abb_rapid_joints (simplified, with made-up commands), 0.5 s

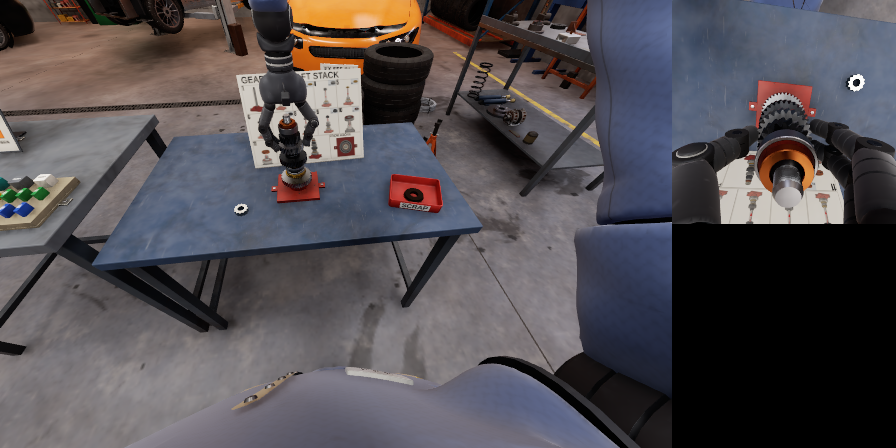R joints 127 10 -115 98 -66 33 81, 732 85 179, 0 2 -100, -10 99 2, 63, tips 0 -44 176, 15 42 178, -15 42 178. Torso joints 495. Base. Camera 133 -7 525, 63 -4 -77, -6 -100 0
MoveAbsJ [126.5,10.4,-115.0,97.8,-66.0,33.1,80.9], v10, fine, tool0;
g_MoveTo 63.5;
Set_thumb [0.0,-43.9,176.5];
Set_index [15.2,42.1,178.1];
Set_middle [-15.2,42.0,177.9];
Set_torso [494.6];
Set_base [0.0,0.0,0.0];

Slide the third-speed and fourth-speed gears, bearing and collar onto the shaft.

MoveAbsJ [126.5,10.4,-115.1,97.7,-66.0,33.1,80.9], v10, fine, tool0;
g_MoveTo 76.8;
Set_thumb [0.0,-51.2,176.5];
Set_index [15.2,49.4,178.1];
Set_middle [-15.2,47.9,177.9];
Set_base [-0.1,0.0,0.0];
